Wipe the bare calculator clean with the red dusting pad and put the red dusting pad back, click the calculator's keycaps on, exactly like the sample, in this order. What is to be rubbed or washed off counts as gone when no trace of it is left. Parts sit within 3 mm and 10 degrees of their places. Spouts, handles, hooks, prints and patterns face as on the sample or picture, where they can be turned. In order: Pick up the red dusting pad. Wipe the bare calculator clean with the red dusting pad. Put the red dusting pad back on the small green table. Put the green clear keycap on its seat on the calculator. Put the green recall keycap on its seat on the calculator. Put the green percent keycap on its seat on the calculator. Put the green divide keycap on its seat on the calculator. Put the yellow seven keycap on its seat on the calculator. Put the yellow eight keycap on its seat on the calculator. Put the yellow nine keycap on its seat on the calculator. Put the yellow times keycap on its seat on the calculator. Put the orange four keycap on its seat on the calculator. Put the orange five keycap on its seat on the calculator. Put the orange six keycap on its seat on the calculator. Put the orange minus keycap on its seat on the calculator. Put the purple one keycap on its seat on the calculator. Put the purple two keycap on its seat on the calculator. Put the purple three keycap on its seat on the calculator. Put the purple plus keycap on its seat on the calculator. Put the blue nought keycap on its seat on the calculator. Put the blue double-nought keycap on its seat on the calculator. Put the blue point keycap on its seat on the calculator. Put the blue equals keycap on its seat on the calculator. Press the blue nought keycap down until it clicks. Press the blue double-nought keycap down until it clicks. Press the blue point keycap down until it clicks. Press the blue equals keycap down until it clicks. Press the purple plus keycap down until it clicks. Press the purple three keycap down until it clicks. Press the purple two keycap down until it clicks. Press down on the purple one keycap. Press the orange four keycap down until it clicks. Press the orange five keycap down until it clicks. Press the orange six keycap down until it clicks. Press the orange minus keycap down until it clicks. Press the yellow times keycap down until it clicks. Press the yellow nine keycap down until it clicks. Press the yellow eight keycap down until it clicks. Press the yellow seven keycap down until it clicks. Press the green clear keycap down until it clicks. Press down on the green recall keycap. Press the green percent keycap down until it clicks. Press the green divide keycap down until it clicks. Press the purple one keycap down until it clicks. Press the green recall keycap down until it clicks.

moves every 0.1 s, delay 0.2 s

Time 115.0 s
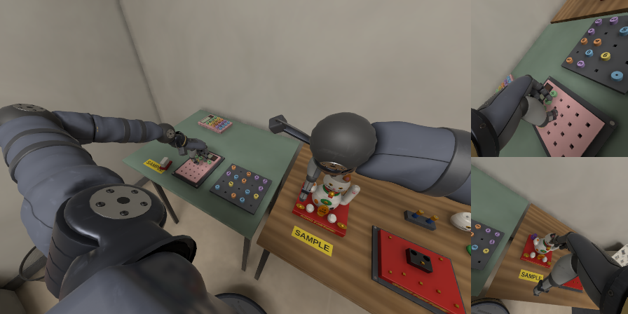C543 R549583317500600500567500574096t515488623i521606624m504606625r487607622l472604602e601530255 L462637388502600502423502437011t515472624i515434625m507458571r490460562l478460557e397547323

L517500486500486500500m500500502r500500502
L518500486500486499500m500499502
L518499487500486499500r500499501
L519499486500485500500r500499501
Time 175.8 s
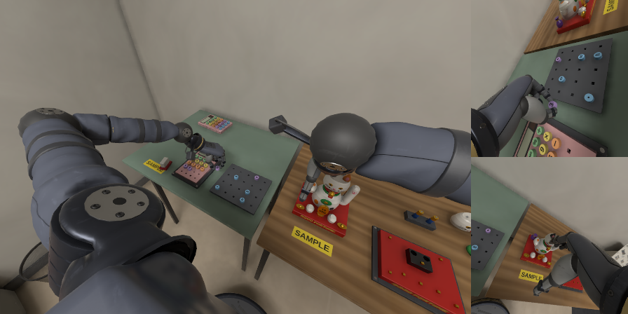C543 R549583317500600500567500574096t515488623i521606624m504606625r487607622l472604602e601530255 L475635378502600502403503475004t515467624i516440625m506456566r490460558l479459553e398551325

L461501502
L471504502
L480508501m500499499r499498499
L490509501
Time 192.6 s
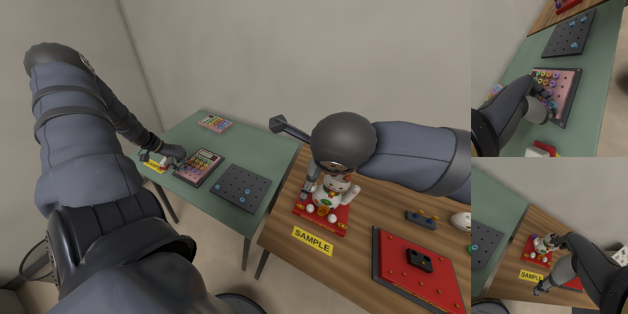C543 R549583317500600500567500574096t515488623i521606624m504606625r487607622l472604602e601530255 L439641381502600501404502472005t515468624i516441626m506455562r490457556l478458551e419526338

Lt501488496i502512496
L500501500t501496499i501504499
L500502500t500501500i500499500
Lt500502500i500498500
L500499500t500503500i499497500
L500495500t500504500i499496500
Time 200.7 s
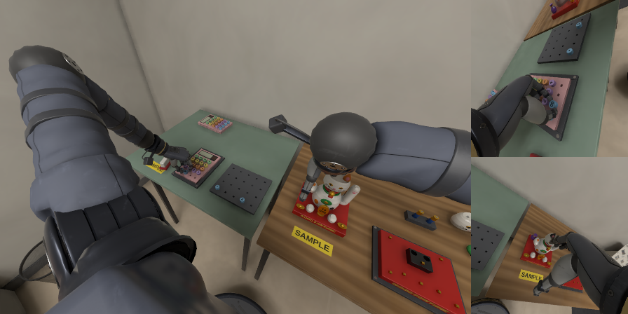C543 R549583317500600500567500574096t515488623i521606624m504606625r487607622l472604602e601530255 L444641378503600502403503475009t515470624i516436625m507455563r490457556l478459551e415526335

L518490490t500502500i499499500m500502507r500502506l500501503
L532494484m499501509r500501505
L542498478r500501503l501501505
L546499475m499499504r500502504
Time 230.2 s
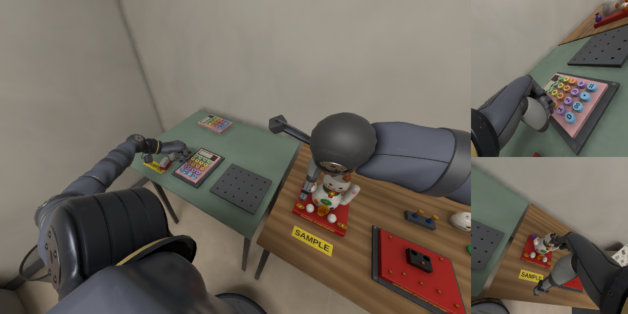C544 R549583317500600500567500574096t515488623i521606624m504606625r487607622l472604602e601530254 L444639391533594509419533452000t521456580i518454624m506456575r490460566l478461560e396594300

L507505495
L502511500
L500514501
L499514499
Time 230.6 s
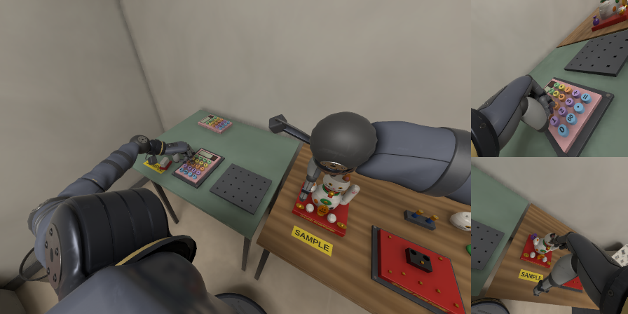C543 R549583317500600500567500574096t515488623i521606624m504606625r487607622l472604602e601530255 L449639389533594509418533453000t521456580i517452625m506456575r490460566l478461560e396596300

L499514499
L499503500i499499500
L501493499
L510491494
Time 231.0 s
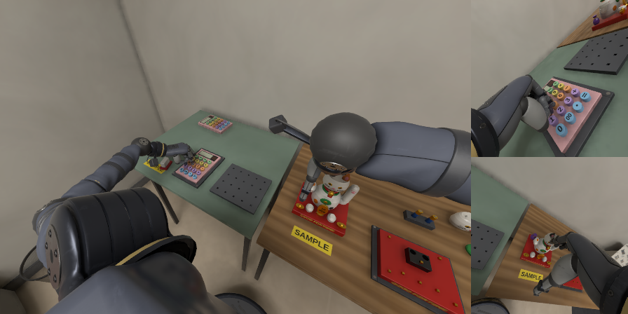C543 R549583318500600500567500574096t515488623i521606624m504606625r487607622l472604602e601531256 L449641390534594510419534453000t521456580i518452624m506456575r490460566l478461560e396596301

L517493489
L514499490i500498501
L507505496
L502511499
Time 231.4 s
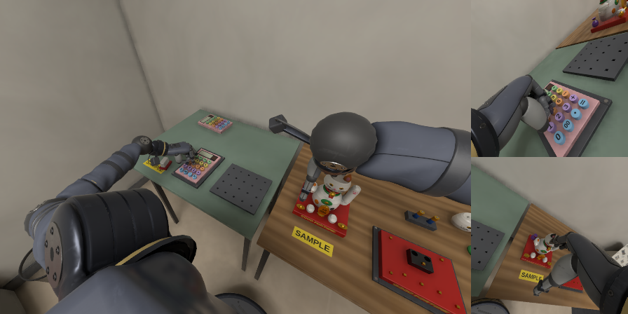C543 R549583317500600500567500574096t515488623i521606624m504606625r487607622l472604602e601530255 L453638386533594509418533453000t521456580i518454624m506456575r490460566l478461560e395595298

L500514501
L499515500
L499515499i499498501
L499504500
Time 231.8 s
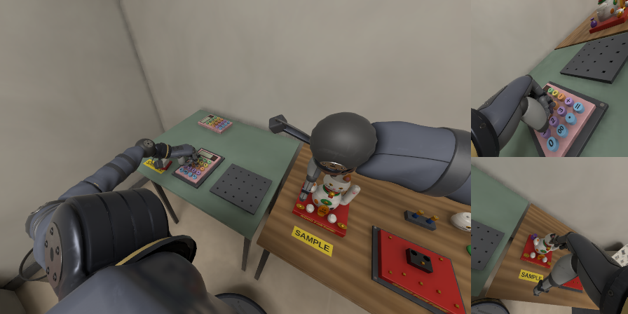C543 R549583317500600500567500574096t515488623i521606624m504606625r487607622l472604602e601530256 L455640386534594510419534453000t521456580i518454624m506456575r490460566l478461560e396596298

L501493499
L510491495
L517494489
L513500490e501503496
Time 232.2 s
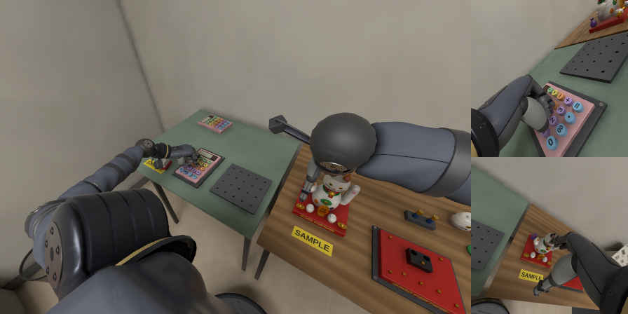C544 R549583317500600500567500574096t515488623i521606624m504606625r487607622l472604602e601530254 L455639385533594509419533452000t521456580i517452625m506456575r490460566l478461560e394594296

L507504495
L502511499
L500515501
L499515500i500501500
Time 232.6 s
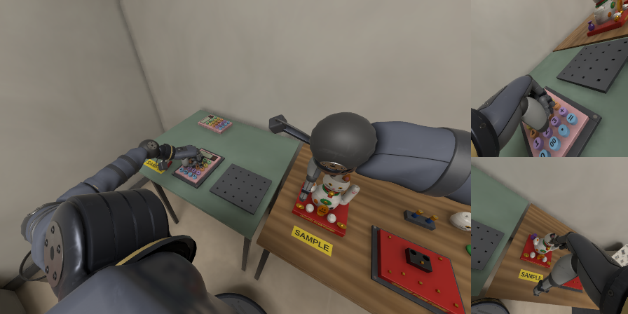C543 R549583317500600500567500574096t515488623i521606624m504606625r487607622l472604602e601530255 L460640382533594509418533453000t521456580i517452625m506456575r490460566l478461560e395596296

Li500501500
L499504500i500499500
L500493503
L506491511
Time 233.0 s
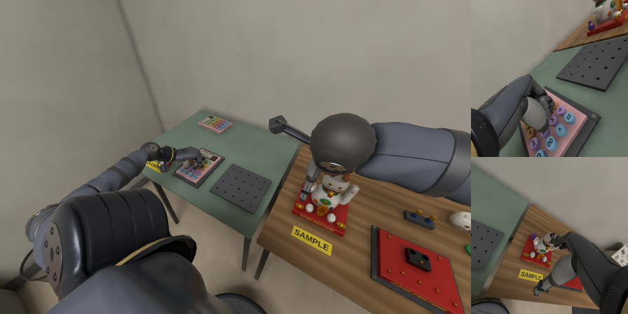C543 R549583318500600500567500574096t515488623i521606624m504606625r487607622l472604602e601531256 L460641383534594510419535453000t521456580i517452624m506456575r490460566l478461560e395597297

L510493516i500501500
L508499512i500500501
L504505506
L501511502e506509501
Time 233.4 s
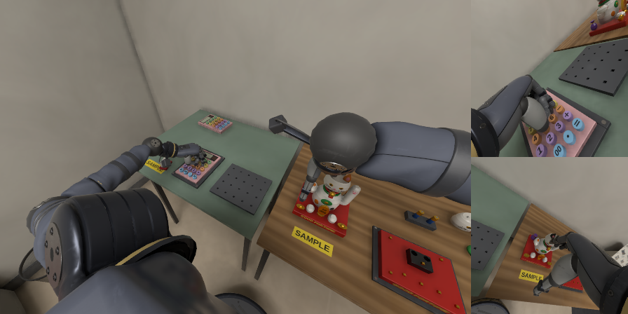C543 R549583317500600500567500574096t515488623i521606624m504606625r487607622l472604602e601530255 L463638387533594509418533453000t521456580i517452625m506456575r490460566l478461560e396594302

L500513501e512521496
L499515499e514524494
Le510516496
L499504499i499498501
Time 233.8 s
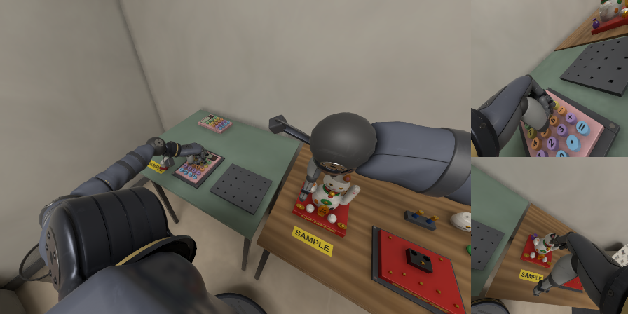C543 R549583317500600500567500574096t515488623i521606624m504606625r487607622l472604602e601530256 L464640389534594510419534453000t521456580i518454624m506456575r490460566l478461560e400601302

L498493501
L490491506
L484493509
L487499507i500501500
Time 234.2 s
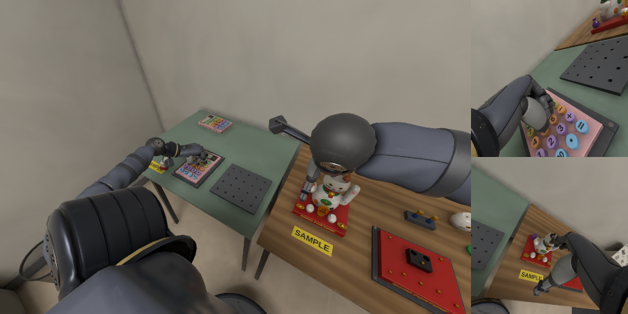C543 R549583317500600500567500574096t515488623i521606624m504606625r487607622l472604602e601530254 L463639388533594509419533452000t521456580i517451625m506456575r490460566l478461560e400600301

L493505504
L498511502
L500514500
L499515499
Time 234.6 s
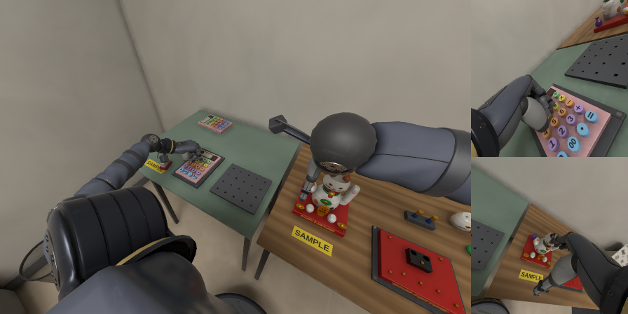C543 R549583317500600500567500574096t515488623i521606624m504606625r487607622l472604602e601530255 L458640391533594509418533453000t521456580i517453624m506456575r490460566l478461560e400600303

hold
L500503499i500499501
L498493501
L490491506
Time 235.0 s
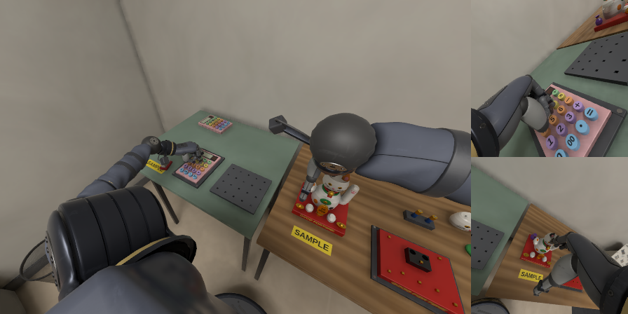C543 R549583317500600500567500574096t515488623i521606624m504606625r487607622l472604602e601531256 L458641392534594510419535453000t521456580i517452625m506456575r490460566l478461560e400601304

L484493509
L487499506i500501500
L494504504
L498511502i500501500
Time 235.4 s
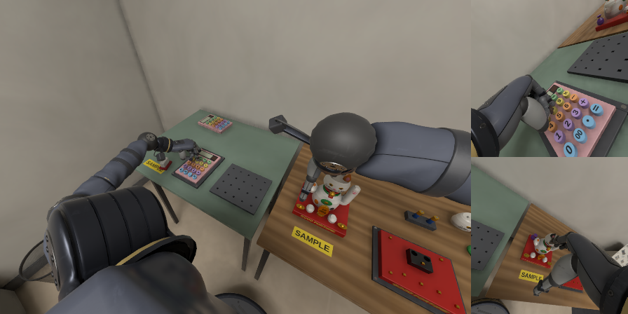C543 R549583317500600500567500574096t515488623i521606624m504606625r487607622l472604602e601530255 L453638394533594509419533452000t521456580i517452625m506456575r490460566l478461560e400598305

L500514501
L500514499
L499517499i500499500
L499517500
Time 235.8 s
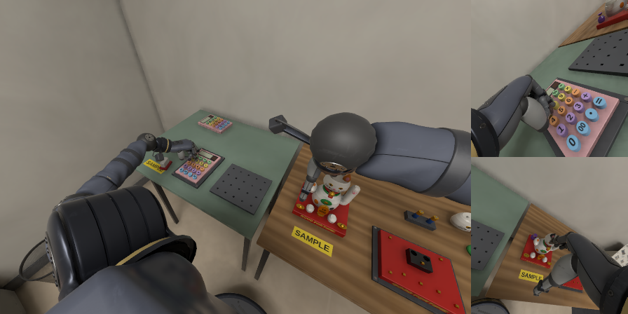C543 R549583317500600500567500574096t515488623i521606624m504606625r487607622l472604602e601531256 L452641396534594510419534453000t521456580i518453624m506456575r490460566l478461560e401600306

Li499498501
Li499499500
L499517499
L499515499i499498501
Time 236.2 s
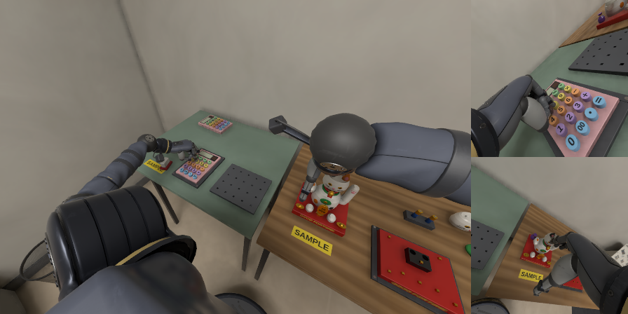C543 R549583318500600500567500574096t515488623i521606624m504606625r487607622l472604602e601531256 L452641396534593510419535453000t521456580i517454624m506456575r490460566l478461560e401600306

L499503500i500499500
L497493501i500499501
L490491507
L484493509i500502500
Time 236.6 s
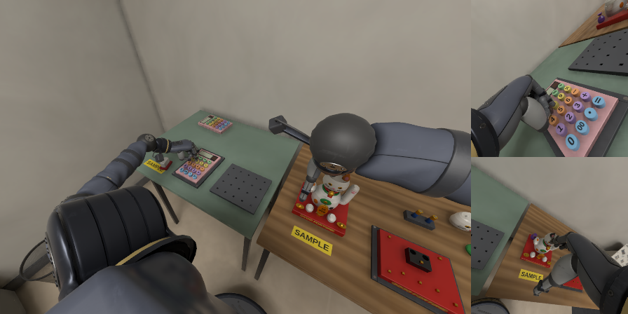C543 R549583317500600500567500574096t515488623i521606624m504606625r487607622l472604602e601531255 L452640395533594509419534453000t521456580i517452624m506456575r490460566l478461560e400599305

L488499506i500501500
L494505504
L498511502
L499514501
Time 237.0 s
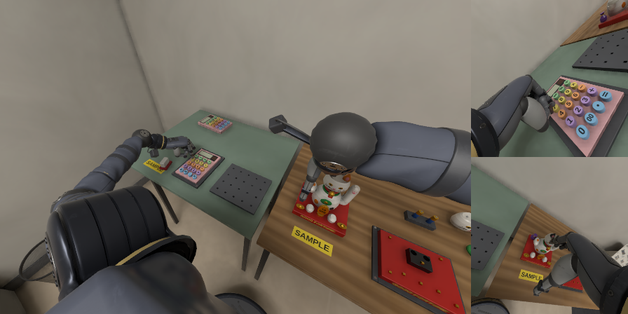C543 R549583317500600500567500574096t515488623i521606624m504606625r487607622l472604602e601530255 L447639398533594509419533453000t521456580i517453624m506456575r490460566l478461560e401597308

L500514499
hold
L499503499
L501492502
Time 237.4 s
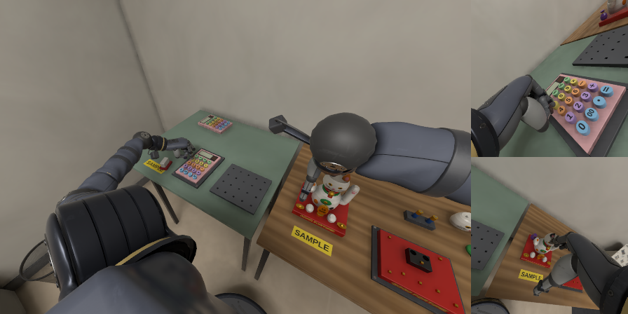C543 R549583318500600500567500574096t515488623i521606624m504606625r487607622l472604602e601531256 L446641399534594510419535453000t521456580i517452625m506456575r490460566l478461560e402599309

L507490511
L510493516
L508500512e511505512
L504505506e513512505
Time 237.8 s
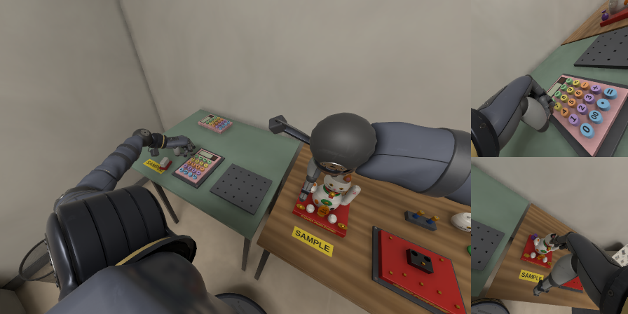C543 R549583317500600500567500574096t515488623i521606624m504606625r487607622l472604602e601530255 L448638401533594509418533453000t521456580i517452625m506456575r490460566l478461560e403596311

L501511502e512514501
L500513501e511513500
L500514499e509511500
Le506508499
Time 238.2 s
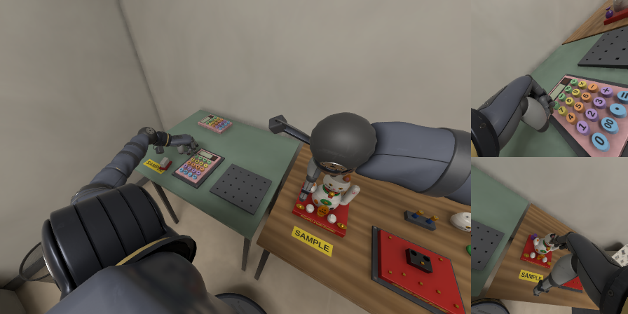C543 R549583317500600500567500574096t515488623i521606624m504606625r487607622l472604602e601530255 L450640404534594509419534453000t521456580i517452625m506456575r490460566l478461560e408601313

L500502499
L502492498
L510490494
L516493489
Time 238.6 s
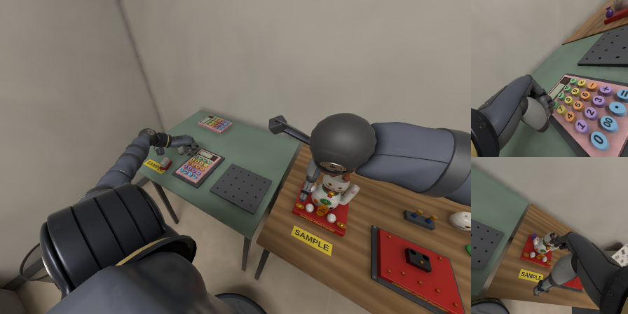C543 R549583317500600500567500574096t515488623i521606624m504606625r487607622l472604602e601531255 L450640404533594509419533452000t521456580i517451625m506456575r490460566l478461560e408602313

L514500490
L507505495
L502511499
L500515501
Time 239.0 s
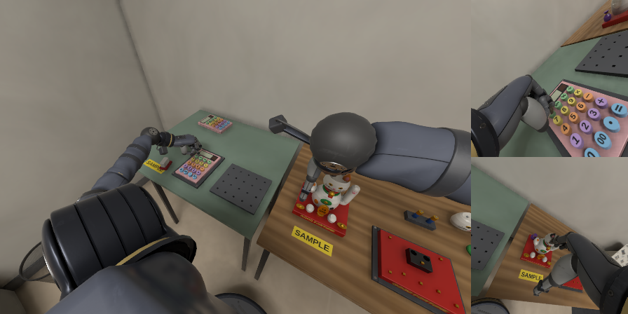C543 R549583317500600500567500574096t515488623i521606624m504606625r487607622l472604602e601530256 L455638401533594509418533453000t521456580i517452625m506456575r490460566l478461560e407603310

L500514500
L499514499
L499503500
L502493499
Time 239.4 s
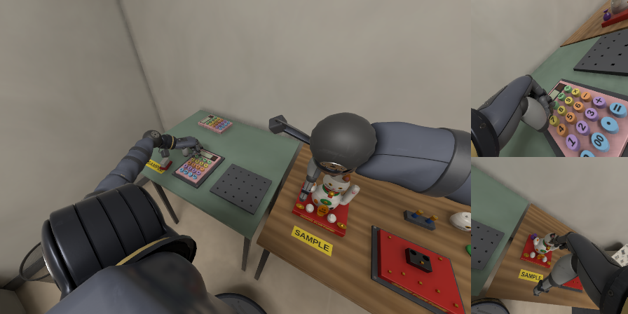C543 R549583318500600500567500574096t515488623i521606624m504606625r487607622l472604602e601531256 L455641402534594510419535453000t521456580i517452625m506456575r490460566l478461560e408604311

L510491494
L516493490
L514499490
L507505495
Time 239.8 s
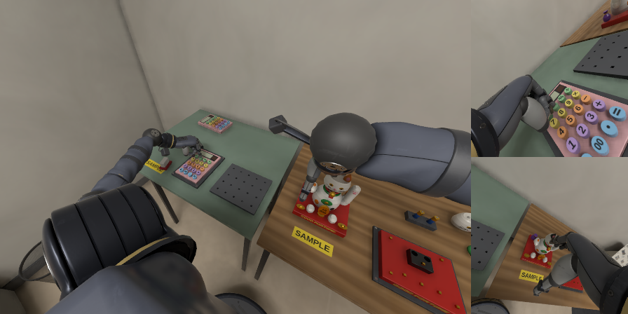C543 R549583317500600500567500574096t515488623i521606624m504606625r487607622l472604602e601530254 L458638398533594509419533452000t521456580i517452625m506456575r490460566l478461560e406604308

L502511500
L500515501
L499514500e508509499
L499514499e508510498
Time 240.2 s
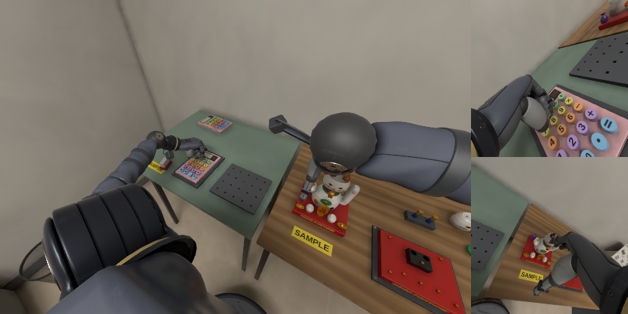C543 R549583317500600500567500574096t515488623i521606624m504606625r487607622l472604602e601530255 L461640397534594509419534453000t521456580i517452624m506456575r490460566l478461560e407605308

L500503500
L502492499e491491500
L510490494e488488499
L517493489
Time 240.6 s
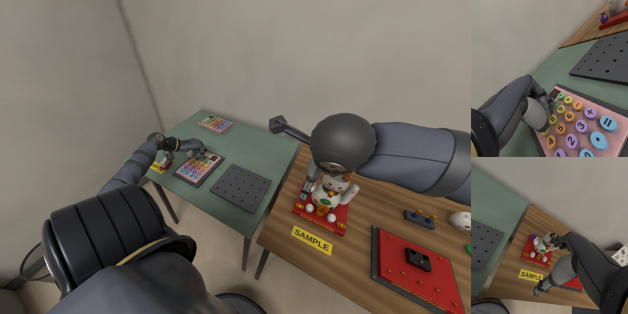C543 R549583317500600500567500574096t515488623i521606624m504606625r487607622l472604602e601531255 L461640397533594509419533452000t521456580i517452625m506456575r490460566l478461560e407605307

L514500490e501504496
L507505496e507510496
L502511500e511513497
L500514501e512513497
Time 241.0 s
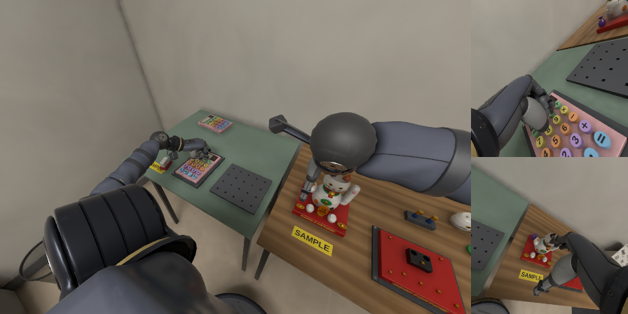C543 R549583317500600500567500574096t515488623i521606624m504606625r487607622l472604602e601530256 L466638394533594509418533453000t521456580i517452625m506456575r490460566l478461560e406606306

L499514499e510512497
L499517499e508510497
Le505506498
hold
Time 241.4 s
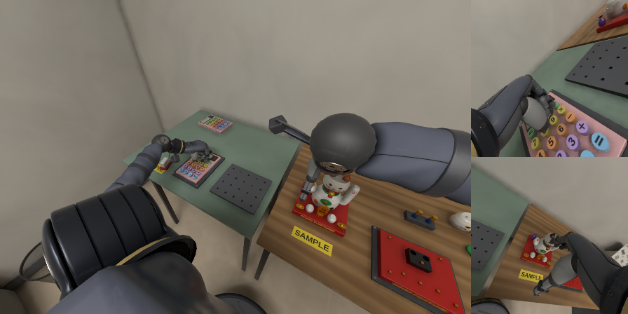C543 R549583318500600500567500574096t515488623i521606624m504606625r487607622l472604602e601531256 L467641395534593511419535453000t521456580i517452625m506456575r490460566l478461560e410610306

hold
hold
L499504500e492492501
L498493499e482481503
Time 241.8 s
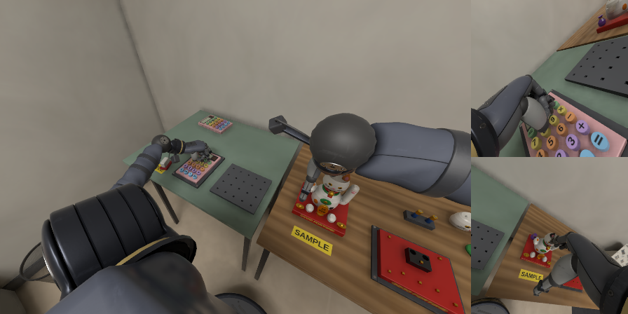C543 R549583318500600500567500574096t515488623i521606624m504606625r487607622l472604602e601531256 L467641395535593511419535453000t521456580i517452625m506456575r490460566l478461560e411611306

L493485500i500502499e481478503
L485480499e485483500
L471482498
L458486499
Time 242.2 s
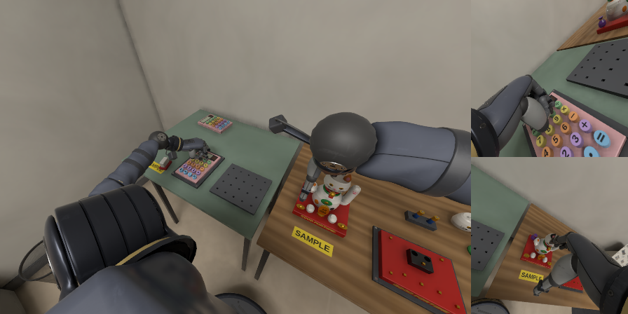C543 R549583317500600500567500574096t515488623i521606624m504606625r487607622l472604602e601530255 L463635393533594509419533452000t521456580i517453624m506456575r490460566l478461560e404603305

L451491500i500499501
L451495500
L459497500
L469498499
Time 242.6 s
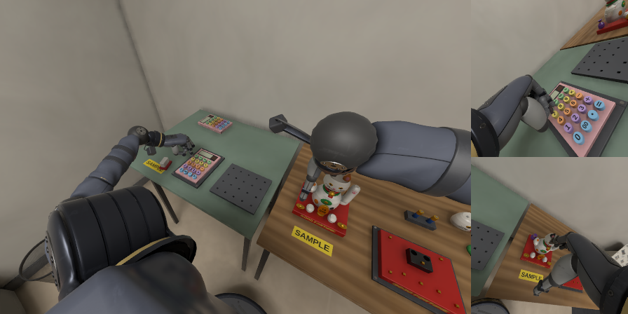C543 R549583317500600500567500574096t515488623i521606624m504606625r487607622l472604602e601530255 L443631393533594509419534452000t521456580i517452625m506456575r490460566l478461560e400599302

L480499499
L489500500
L495500500
hold
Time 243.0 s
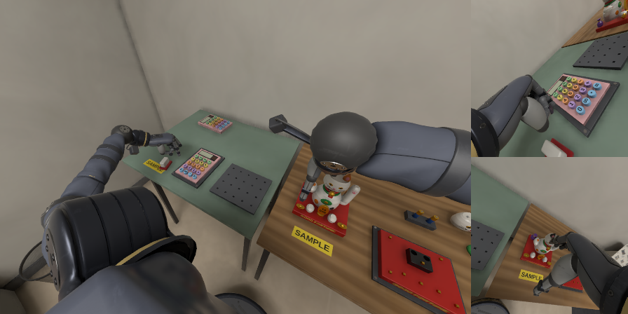C543 R549583317500600500567500574096t515488623i521606624m504606625r487607622l472604602e601530255 L433630393533594509419534453000t521456580i517452625m506456575r490460566l478461560e398598302

hold
L504501497
L508503493
L511506489
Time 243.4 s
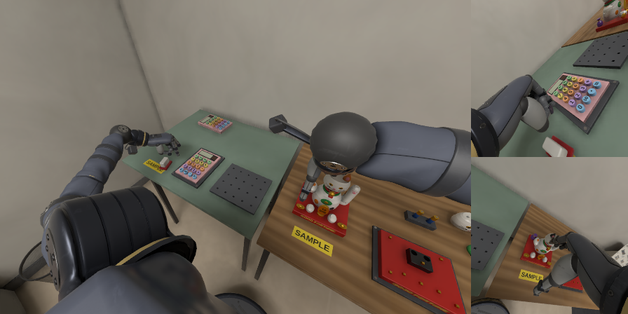C543 R549583317500600500567500574096t515488623i521606624m504606625r487607622l472604602e601530255 L433630393533594509418533453000t521456580i517452625m506456575r490460566l478461560e398598302

L512508488e503510489
L511510490
L508510493
L505510495
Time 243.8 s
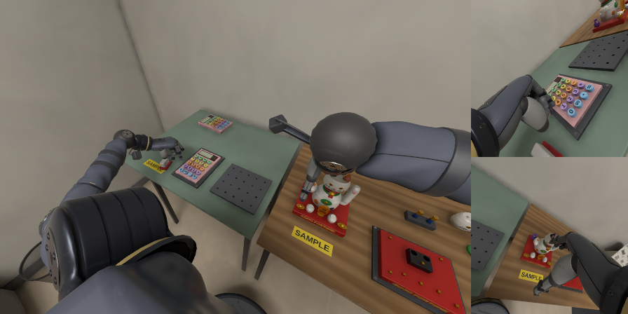C543 R549583317500600500567500574096t515488623i521606624m504606625r487607622l472604602e601530255 L438634388533594509418533453000t521456580i517452625m506456575r490460566l478461560e399601297

L502508497
L501508499
L500508500
L500511500
